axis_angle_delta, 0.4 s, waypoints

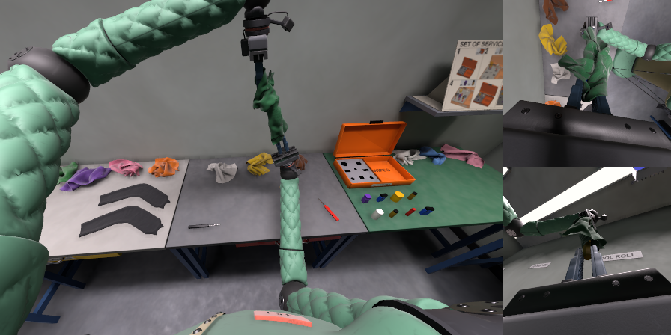R 697 -174 1187, 1 31 95, 13 -94 31, 15. L 704 -81 1404, -1 -9 -100, -100 9 0, 18. Base. Head -5 44. Camera 146 -7 1582, 71 -6 -70, -9 -100 0

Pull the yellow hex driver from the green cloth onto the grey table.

right position: 0.1 0.1 0.0; rotation: 0.06 1.00 0.06 0.3; gripper: 0.7
left position: 0.0 0.2 0.4; gripper: 0.9
base: 0.0 0.0 0.0
